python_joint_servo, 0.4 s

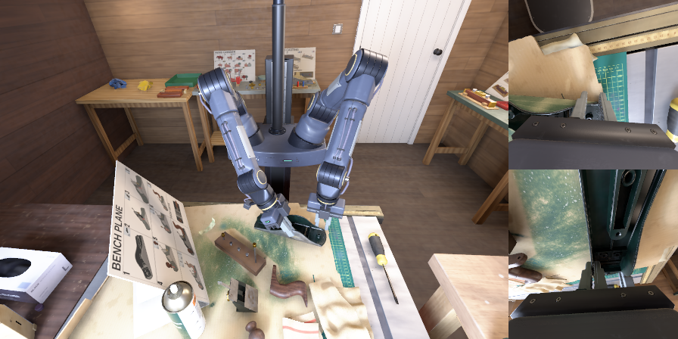R joints -18 63 -2 82 30 27 92, 551 83 41, 12 55 -82, -98 22 0, 3. L joints -2 49 -3 97 -29 38 11, 493 190 19, 0 0 -100, 21 98 0, 22. Torso joints 584. Base. Camera 1058 63 670, -79 -14 -59, -14 99 -5
right.servo_j([-0.308, 1.096, -0.040, 1.437, 0.526, 0.470, 1.604])
right.gripper.move(0.003)
left.servo_j([-0.039, 0.850, -0.056, 1.689, -0.507, 0.669, 0.198])
left.gripper.move(0.022)
torso.move(0.584)
base.move(0.000, 0.000, 0.000)

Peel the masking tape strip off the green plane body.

right.servo_j([-0.306, 1.097, -0.038, 1.435, 0.525, 0.475, 1.601])
right.gripper.move(0.004)
left.servo_j([-0.038, 0.849, -0.057, 1.691, -0.508, 0.662, 0.196])
left.gripper.move(0.014)
